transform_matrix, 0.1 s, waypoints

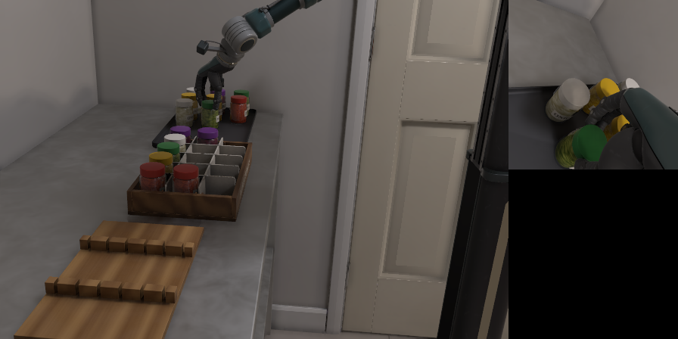R 539 -439 77, 1 -1 -100, 70 -71 1, 40, tips 15 19 124, 24 72 125, 6 74 125, -9 41 63, -21 39 57. Base. Camera 316 1021 446, 6 -93 -36, -100 -8 3
matrix: 0.710 0.704 0.009 0.539 0.704 -0.710 -0.005 -0.439 0.002 0.010 -1.000 0.077; gripper: 0.040; thumb: 0.015 0.019 0.124; index: 0.024 0.072 0.125; middle: 0.006 0.074 0.125; ring: -0.009 0.041 0.063; little: -0.021 0.039 0.057
base: 0.000 0.000 0.000

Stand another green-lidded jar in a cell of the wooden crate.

matrix: 0.709 0.705 0.009 0.539 0.705 -0.709 -0.009 -0.439 -0.001 0.013 -1.000 0.107; gripper: 0.025; thumb: 0.016 0.033 0.122; index: 0.023 0.065 0.123; middle: 0.006 0.066 0.123; ring: -0.010 0.041 0.061; little: -0.020 0.040 0.055
base: 0.000 -0.001 0.000
